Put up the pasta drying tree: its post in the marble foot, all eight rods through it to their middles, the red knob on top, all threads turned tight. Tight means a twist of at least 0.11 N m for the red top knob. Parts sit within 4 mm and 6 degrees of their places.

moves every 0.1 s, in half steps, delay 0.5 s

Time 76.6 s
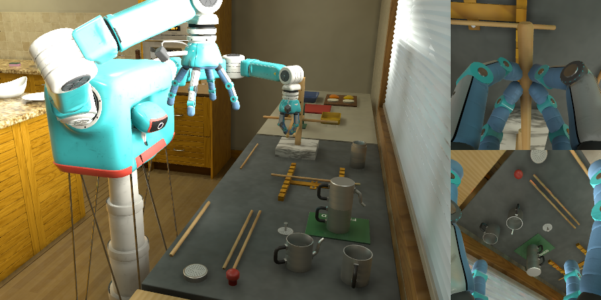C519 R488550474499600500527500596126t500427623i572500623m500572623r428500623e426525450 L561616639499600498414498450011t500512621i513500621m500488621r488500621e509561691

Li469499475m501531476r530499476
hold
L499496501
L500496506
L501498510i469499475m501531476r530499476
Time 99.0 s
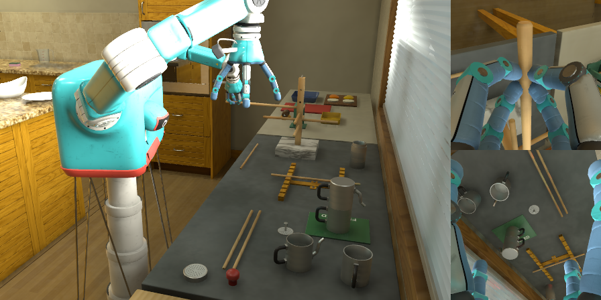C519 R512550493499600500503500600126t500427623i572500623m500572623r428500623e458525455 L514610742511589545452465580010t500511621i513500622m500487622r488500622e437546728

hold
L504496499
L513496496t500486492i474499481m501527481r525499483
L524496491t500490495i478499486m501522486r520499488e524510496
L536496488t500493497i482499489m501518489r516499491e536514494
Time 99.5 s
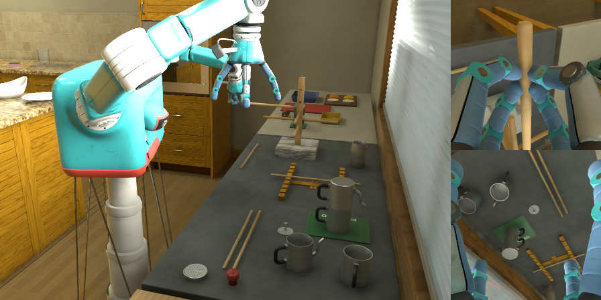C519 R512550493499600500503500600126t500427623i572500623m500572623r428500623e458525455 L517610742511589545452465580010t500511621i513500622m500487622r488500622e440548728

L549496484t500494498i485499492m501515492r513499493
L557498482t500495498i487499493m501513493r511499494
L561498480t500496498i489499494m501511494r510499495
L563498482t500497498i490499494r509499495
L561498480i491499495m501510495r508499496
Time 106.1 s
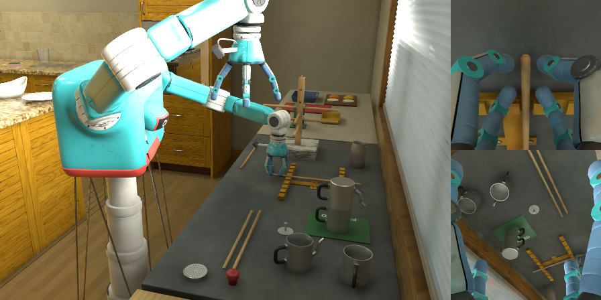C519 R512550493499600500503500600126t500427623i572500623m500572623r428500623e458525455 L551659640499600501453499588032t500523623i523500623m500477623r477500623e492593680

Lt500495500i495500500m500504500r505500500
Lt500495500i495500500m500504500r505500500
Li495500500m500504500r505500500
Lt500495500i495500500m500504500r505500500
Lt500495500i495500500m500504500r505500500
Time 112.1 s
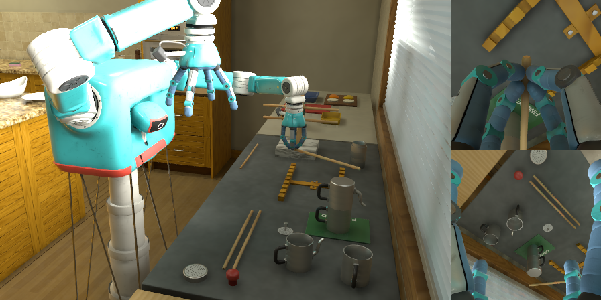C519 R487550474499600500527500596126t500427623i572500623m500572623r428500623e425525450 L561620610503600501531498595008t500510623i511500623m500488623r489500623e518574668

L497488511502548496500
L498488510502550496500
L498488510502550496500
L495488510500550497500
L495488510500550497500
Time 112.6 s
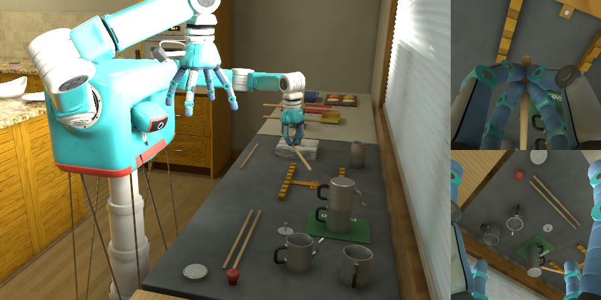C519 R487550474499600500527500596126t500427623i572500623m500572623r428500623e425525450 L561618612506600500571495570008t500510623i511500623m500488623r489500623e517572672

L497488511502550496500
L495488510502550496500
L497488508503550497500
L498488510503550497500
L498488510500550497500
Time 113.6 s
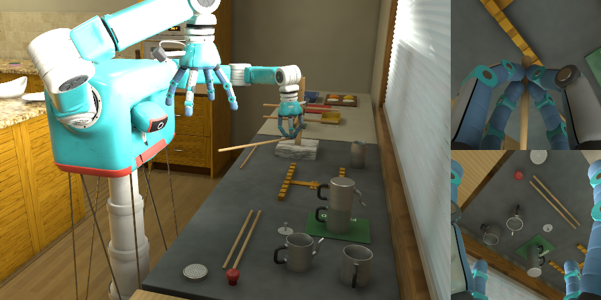C519 R487550474499600500527500596126t500427623i572500623m500572623r428500623e425525450 L560613617510599495598489482008t500510623i511500623m500488623r489500623e515568680

L498488510502550496500
L497488511502550496500
L497488511503548497500
L497488508503548497500
L497488508500550497500
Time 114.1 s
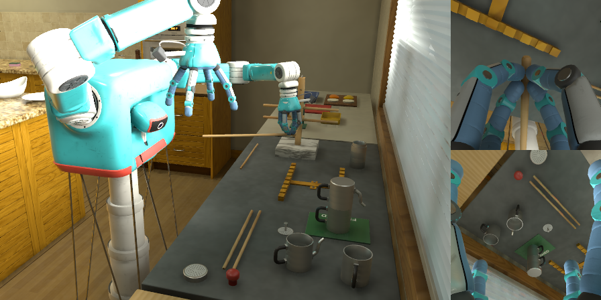C519 R487550474499600500527500596126t500427623i572500623m500572623r428500623e425525450 L560610620509599490578487439008t500510623i511500623m500488623r489500623e514566684

L498488510500550497500
L497488511502550496500
L497486511502550496500
L498488510502550496500
L497488508502550496500
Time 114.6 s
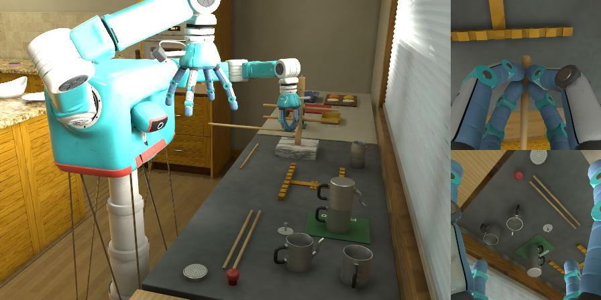C519 R487550474499600500527500596126t500427623i572500623m500572623r428500623e425525450 L559607622507599488541486410008t500510623i511500623m500488623r489500623e513565686

L497488508501550499500
L498488510501550499500
L498488510502550496500
L497488511502550496500
L495488510502550496500
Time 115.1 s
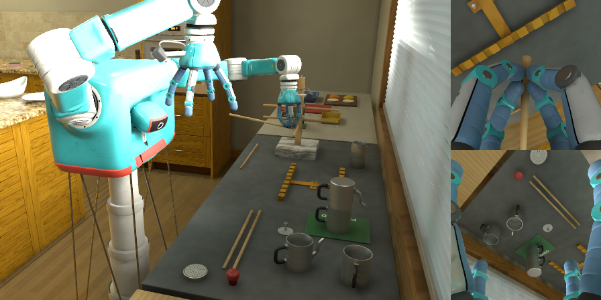C519 R487550474499600500527500596126t500427623i572500623m500572623r428500623e425525450 L559605625504599486494486401008t500510623i511500623m500488623r489500623e512564688

L497488508502550496500
L498488510502548496500
L498488513500546497500
L501492518500540497500
L504496524501530499500
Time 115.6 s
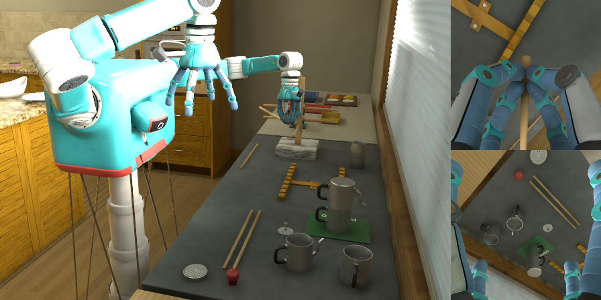C519 R487550474499600500527500596126t500427623i572500623m500572623r428500623e425525450 L559602627499599486448488415008t500510623i511500623m500488623r489500623e511563688

L505502528501520499500
L505504528501510499500
L505502523501504499500
L502502517
hold
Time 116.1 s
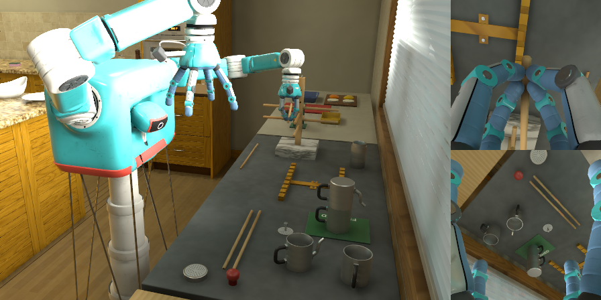C519 R487550474499600500527500596126t500427623i572500623m500572623r428500623e425525450 L559600631497599487418490444008t500510623i511500623m500488623r489500623e511562689

hold
hold
hold
L499496501
L501496504
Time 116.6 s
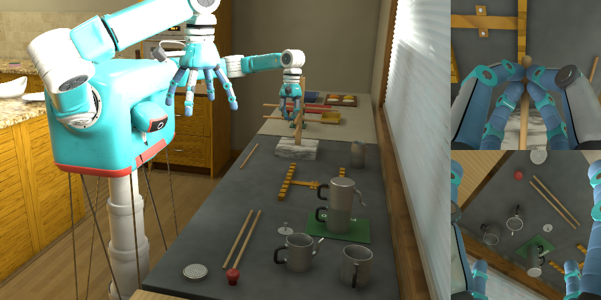C519 R487550474499600500527500596126t500427623i572500623m500572623r428500623e425525450 L561602637497599488414491450008t500510623i511500623m500488623r489500623e510562691

L503494509
L503494511
L503494511
L503496511
L503498511
L501498513
L500496511
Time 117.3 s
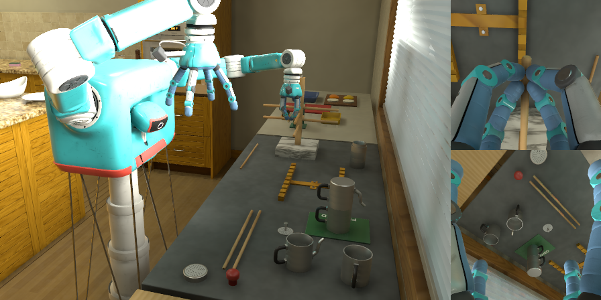C519 R487550474499600500527500596126t500427623i572500623m500572623r428500623e425525450 L561601638496599488414491450008t500510623i511500623m500488623r489500623e509561692

L501496510
L503498511
L503498511
L501498510
L498498507
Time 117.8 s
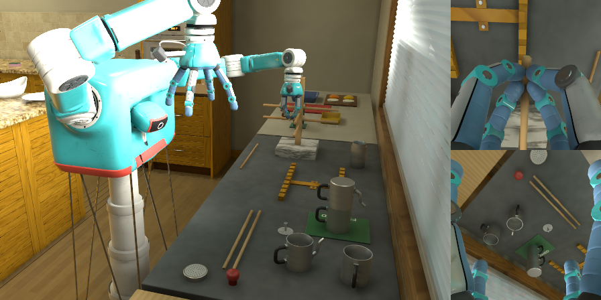C519 R487550474499600500527500596126t500427623i572500623m500572623r428500623e425525450 L562601641496599488414491450008t500510623i511500623m500488623r489500623e509561693

hold
L499496501
hold
hold
L498498504t500492496i488500494m500510495r512500494
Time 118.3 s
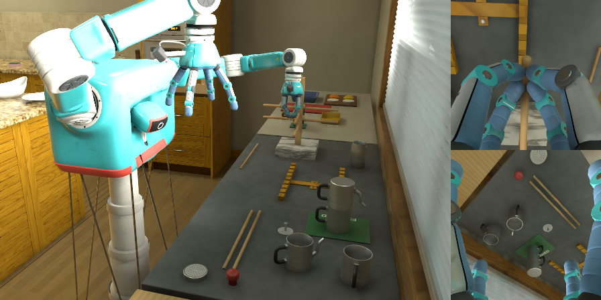C519 R487550474499600500527500596126t500427623i572500623m500572623r428500623e425525450 L563601644496599488414491450008t500510623i511500623m500488623r489500623e508561694

L503498511t500493496i489500494r511500494
L505498526m500509495r510500494
L508498537t500494497i490500495m500508496r509500495
L511498547
L514498556i491500495
L517498561
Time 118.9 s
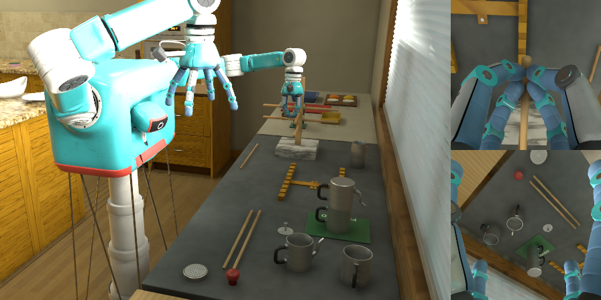C519 R487550474499600500527500596126t500427623i572500623m500572623r428500623e425525450 L563601645496599488414491450008t500510623i511500623m500488623r489500623e508561694

L518498566m500507496r508500496
L518498566t500495497
L517498564
L517498564i491500496
L517500564
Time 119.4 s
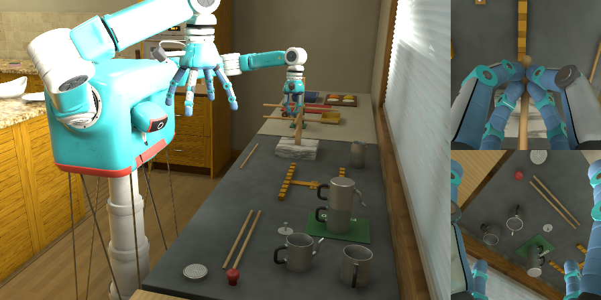C519 R487550474499600500527500596126t500427623i572500623m500572623r428500623e425525450 L567602657496599488414491450008t500510623i511500623m500488623r489500623e506560697

L517498558
L513498548
L509498536
L506498524
L501496513
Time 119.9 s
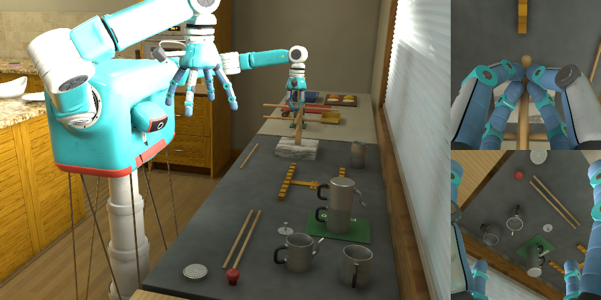C519 R487550474499600500527500596126t500427623i572500623m500572623r428500623e425525450 L572602675496599488414491450008t500510623i511500623m500488623r489500623e504559699

L498496504
hold
hold
Lt500496498i493500496
Lt500499499i497500497m500503498r504500497
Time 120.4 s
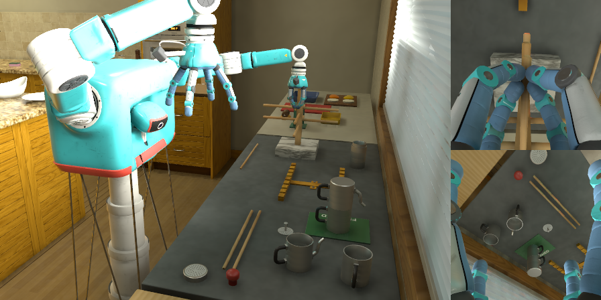C519 R487550474499600500527500596126t500427623i572500623m500572623r428500623e425525450 L575602685496599488414491450008t500509622i510500623m500488623r489500623e505559697

Lt500504500i503500499m500498499r498500499
Lt500507501i506500500m500496501r495500500
Lt500508501i507500501m500495501r495500500
Lt500505501i505500501r496500501
L499494501t500505500i506500500m500495500r494500500
L499482501i504500500m500496500r496500500
L497472500500498500500
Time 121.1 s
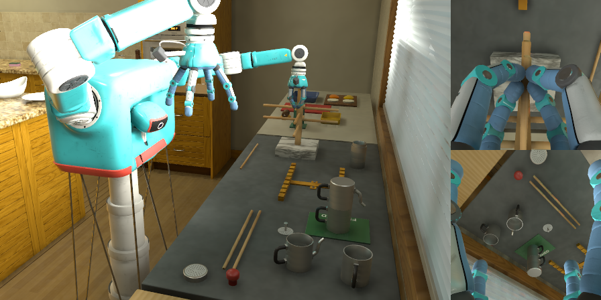C519 R487550474499600500527500596126t500427623i572500623m500572623r428500623e425525450 L575602686496599488414491450008t500509622i510500622m500488622r489500623e505559697

L495468491500490500500
L488472478500480500500t500499500i499500500m500501500r501500500
L481486457500468500500t500496499i494500498m500507498r506500498
L473504437500456503500t500499500i499500500m500501500r501500500
L465522420498444504500t500497499i495500498m500505498r505500498
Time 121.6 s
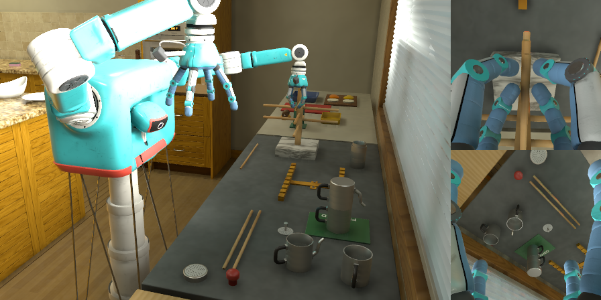C519 R487550474499600500527500596126t500427623i572500623m500572623r428500623e425525450 L575601686496599488414491450024t500519623i518500623m500482623r482500623e506558697

L464532410498436504500t500501500i501500500m500499500r499500500
L463536406500434503500t500497499i496500498m500505498r504500498
L463536406500434503500t500496499i495500498m500506498r505500498
L461536407498432504500
L460536406498432504500t500502501i504500502m500495502r496500502
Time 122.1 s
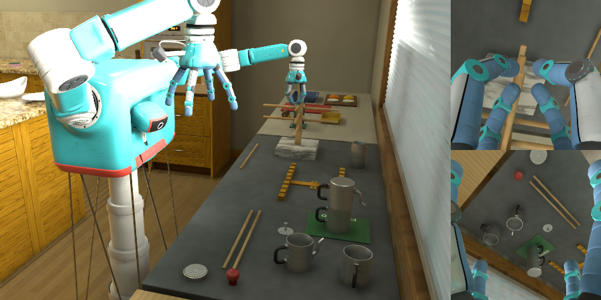C519 R487550474499600500527500596126t500427623i572500623m500572623r428500623e425525450 L572597676498599488428491431020t500517622i517500622m500484622r484500622e503557700

L462536404500434506500t500504502r494500503
L463536406498434504500
L463534406498432504500m500497501
L461536407498432504500i501500501
L463536408500432503500
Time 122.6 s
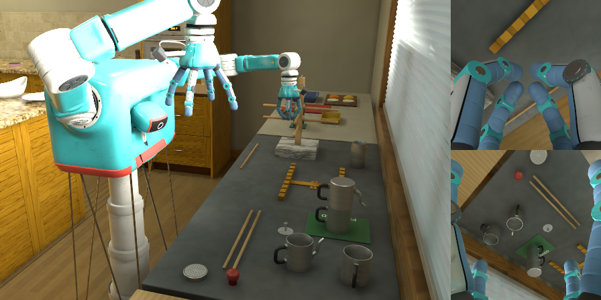C519 R487550474499600500527500596126t500427623i572500623m500572623r428500623e425525450 L562607651503599489482490402012t500514621i512500620m500489620r488500620e503562701

L463536406500432503500
L463534406498434504500
L463536406500434506500
L463536408500434506500
L463536408500432503500
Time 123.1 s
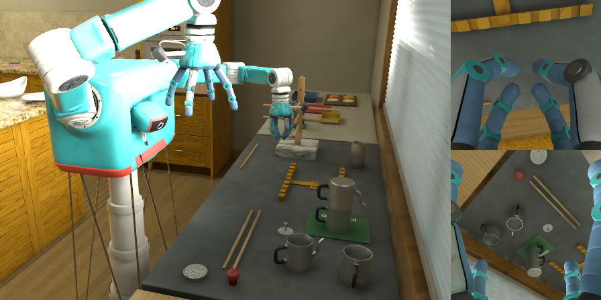C519 R487550474499600500527500596126t500427623i572500623m500572623r428500623e425525450 L552618625505600492543491410022t500517623i518500623m500483623r483500623e510569690

L463536406500432503500
L463534406498434504500
L463534406498434504500
L463536408500434503500
L465538414500438503500
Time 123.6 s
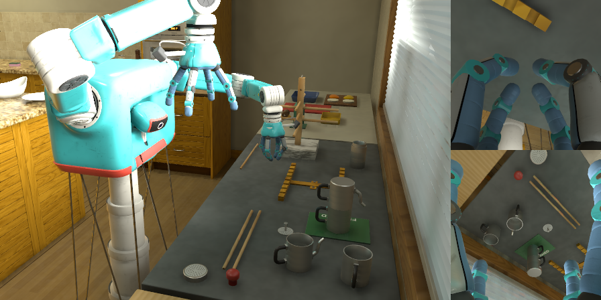C519 R487550474499600500527500596126t500427623i572500623m500572623r428500623e425525450 L542628599505600496588494453022t500518623i518500623m500483623r482500623e517578670

L471540426499446501500
L476540443499458501500
L483536461499472501500
L491528481500486500500
L496518493500494500500
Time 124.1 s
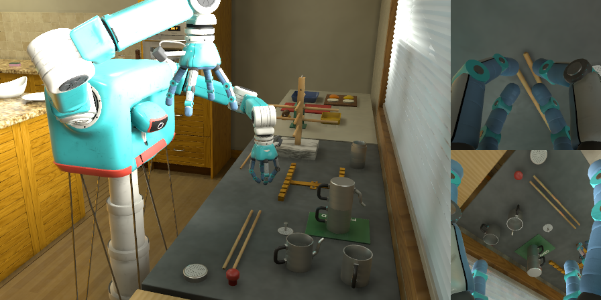C519 R487550474499600500527500596126t500427623i572500623m500572623r428500623e425525450 L532639572503600499599497514022t500518623i518500623m500483623r482500623e517588644

L499508499
L499500501
hold
hold
L499508501
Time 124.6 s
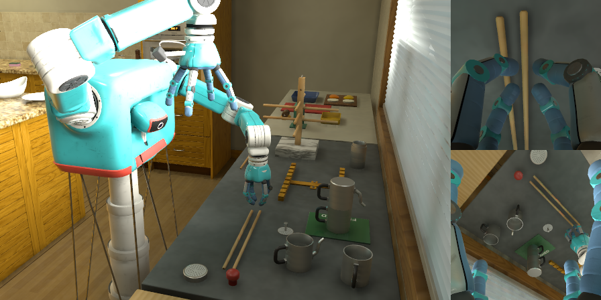C519 R487550474499600500527500596126t500427623i572500623m500572623r428500623e425525450 L526650559502600501588498547022t500518623i518500623m500483623r482500623e512594630

L499520501500500503500
L497530500
L497536500501502501500
L499536501
L499530501
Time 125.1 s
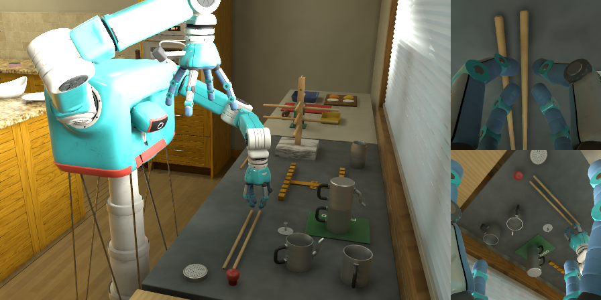C519 R487550474499600500527500596126t500427623i572500623m500572623r428500623e425525450 L526651558502600500588498548022t500518623i518500623m500483623r482500623e511594630

L499522501
L500512500
L500504500
hold
hold
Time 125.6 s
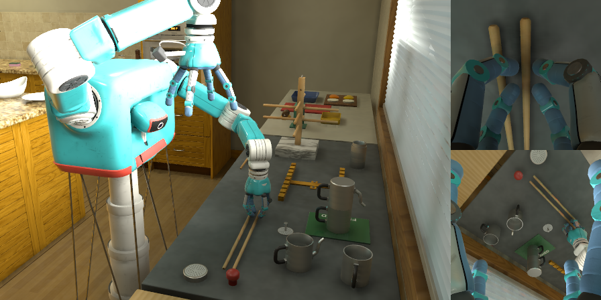C519 R487550474499600500527500596126t500427623i572500623m500572623r428500623e425525450 L526661558500600501588499547022t500518623i518500623m500483623r482500623e509598628

Lt500495500i495500500m500504500r505500500
hold
Lt500495500m500504500
L499502501499500501500t500494500i495500500m500505500r505500500
Li495500500m500505500r505500500
Lt500495497i494500497m500506497r506500497
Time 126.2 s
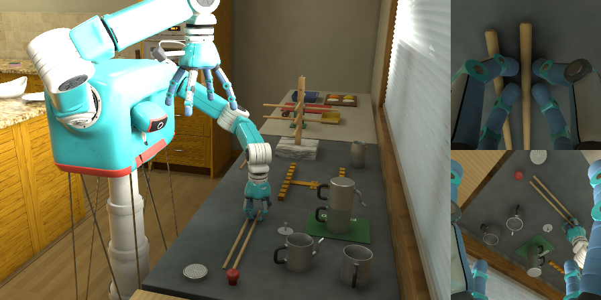C519 R487550474499600500527500596126t500427623i572500623m500572623r428500623e425525450 L526663558500600501588499547022t500517623i518500623m500483623r482500623e508599628

Lt500494496i491500495m500509495r508500495
L497504500
Lm500507496
hold
hold
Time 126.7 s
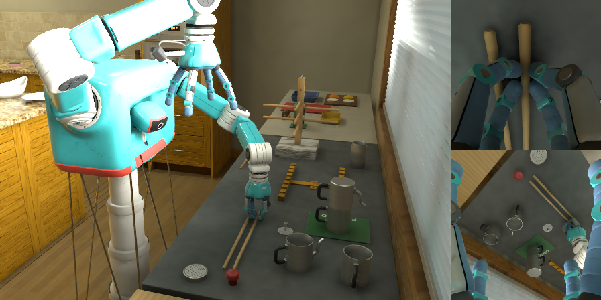C519 R487550474499600500527500596126t500427623i572500623m500572623r428500623e425525450 L526663559500600501588500547012t500512624i514500624m500487624r488500624e508599628

L497490500
L497476500
L498458504
L497444508t500495497i493500496m500508496r508500496
L495442521t500494497i491500496m500509496r509500496
L493444537i490500495m500510495r510500495
L491450561t500493497i489500494m500512494r512500494
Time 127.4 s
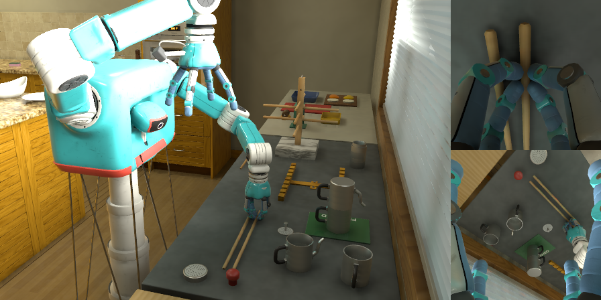C519 R487550474499600500527500596126t500427623i572500623m500572623r428500623e425525450 L526663558500600501588500547009t500511622i512500622m500488622r489500622e508599628

L489458579t500493496i487500493m500513493r513500493
L486466590t500492495i486500491m500514491r514500491
L485470597t500491495i485500491m500515491r515500491
L485468600t500490494i484500490m500516490r517500490
L485468600t500489494i482500489m500517489r518500489e489494599
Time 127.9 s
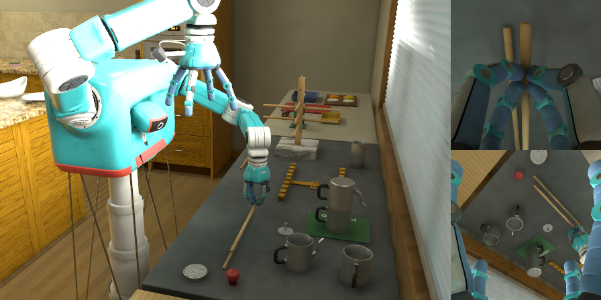C519 R487550474499600500527500596126t500427623i572500623m500572623r428500623e425525450 L525650563500600500588500547008t500509622i511500622m500489622r489500622e513594635

L485468600t500489493i481500488m500519488r519500488
L486470601t500488493i480500487m500520487r520500487
L485470600t500487492i479500486m500521486r521500486
L486468599t500486491i478500485m500522485r522500485
L486468599i477500484m500523484r523500484
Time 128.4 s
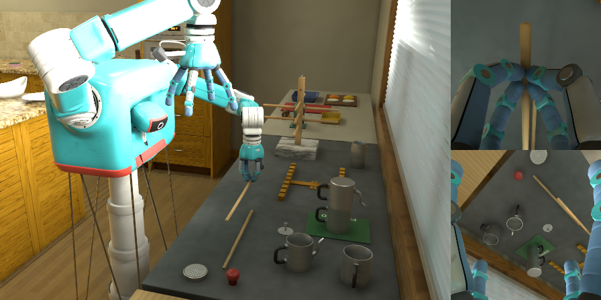C519 R487550474499600500527500596126t500427623i572500623m500572623r428500623e425525450 L522640588500600500588500547007t500509622i511500622m500489622r489500622e515592660

L485468600t500485490i476500483m500524483r524500483
L485470600t500484489i475500482m500525482r525500481
L486470599t500483489i474500481m500526481r526500481
L486468599500496500500t500483488i473500480m500527480r527500479
L486468599500490500500t500482487i472500478m500528478r528500478
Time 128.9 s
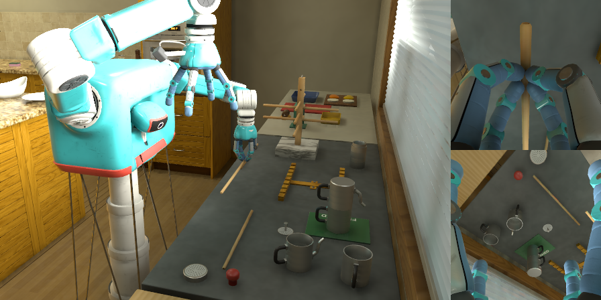C519 R487550474499600500527500596126t500427623i572500623m500572623r428500623e425525450 L519632616500600500588500547007t500509622i511500622m500489622r489500622e508586687

L486468599500482503500
L487468600500472503500t500481486i471500476m500529476r529500476
L487468600501462501500
L487468600501456501500
L487468600501452499500
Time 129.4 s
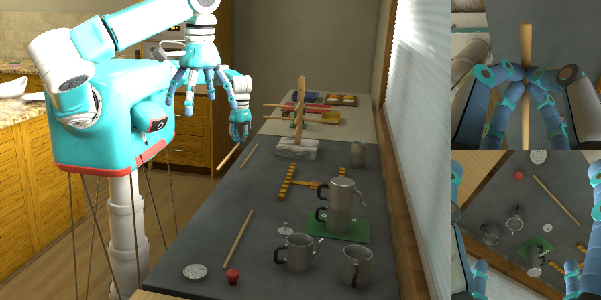C519 R487550474499600500527500596126t500427623i572500623m500572623r428500623e425525450 L515624643500600500588500548007t500509621i511500622m500489622r490500622e491570712

L487468600501452499500e426386463
L487466603501452501500
L489466602500452500500
L487468603500452500500
L486468601501452501500
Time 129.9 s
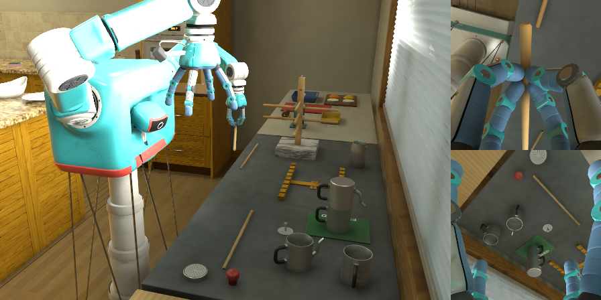C519 R487550474499600500527500596126t500427623i572500623m500572623r428500623e425525450 L512616671498600499570502571007t500509621i511500622m500489622r490500622e466537721

L486468601501452501500
L486470599501452501500
L486468601501452501500
L487468600501454501500
L488470597501454501500
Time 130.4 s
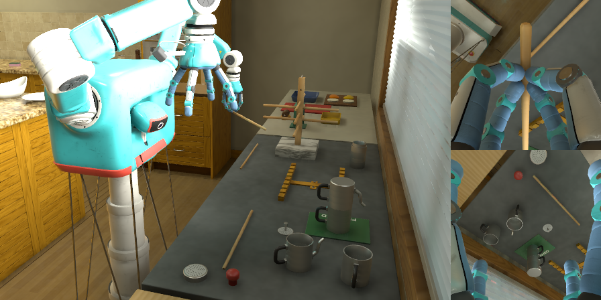C519 R487550474499600500527500596126t500427623i572500623m500572623r428500623e425525450 L508608699499600499531501595007t500509621i511500622m500489622r490500622e449515712

L491474592501456499500e504510510
L499478575501462499500e508516514
L510486554501472501500
L518494530501482501500
L524500511500490500500
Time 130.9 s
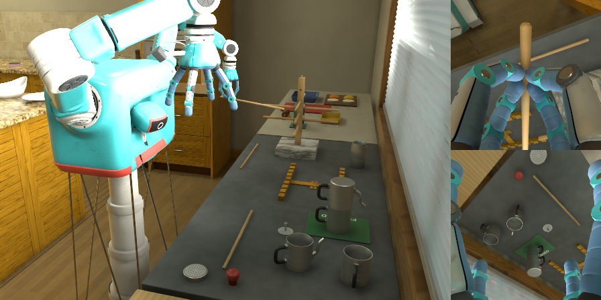C519 R487550474499600500527500596126t500427623i572500623m500572623r428500623e425525450 L505599727498600499485501599007t500509621i511500622m500489622r490500622e444512709

L520502501
L513502499
L507498499
hold
hold
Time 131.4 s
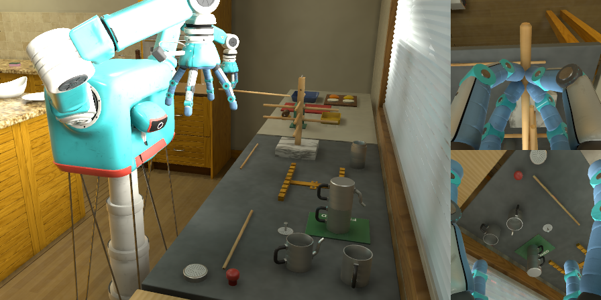C519 R487550474499600500527500596126t500427623i572500623m500572623r428500623e425525450 L506595745498600499455500589007t500509621i511500622m500489622r490500622e447516712

hold
L500498500
L506496500
L508494500
L508494500
